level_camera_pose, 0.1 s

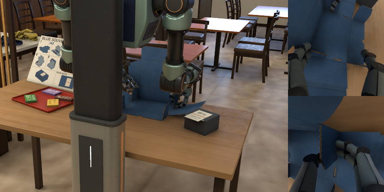R 188 689 1847, -26 87 42, 90 38 -24, 0, tips 0 -8 146, 12 6 143, -12 7 146. L -47 627 1894, 64 71 -29, -24 -18 -95, 120, tips 0 69 145, 12 -66 147, -12 -69 147. Base. Camera 715, 1 33 94, 100 -3 0
R547672712474587542590538476000t500500500i500500500m500500500 L488657723564571471476482405120t500500500i500500500m500500500 B500500500

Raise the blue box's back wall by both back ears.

R547674712473587541589539476000t500529482i500483493m500480490 L488659723563571469476480405121t500499501i500498499
